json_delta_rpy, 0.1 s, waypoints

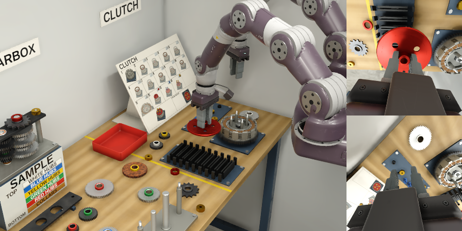R 477 -415 180, 0 0 -100, -79 61 0, 30. L 469 -33 156, 0 0 -100, -30 -95 0, 25. Base. Camera -35 1343 1019, 36 -79 -50, -91 -41 0

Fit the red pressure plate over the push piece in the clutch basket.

{"right": {"position": {"x": 0.1, "y": 0.1, "z": 0.0}}, "left": {"position": {"x": -29.2, "y": -68.9, "z": 3.1}, "rotation": {"roll": -0.4, "pitch": 0.1, "yaw": 1.5}, "grip": 0.00}, "base": {"forward": -0.2, "left": 0.0, "turn_left": 0.0}}
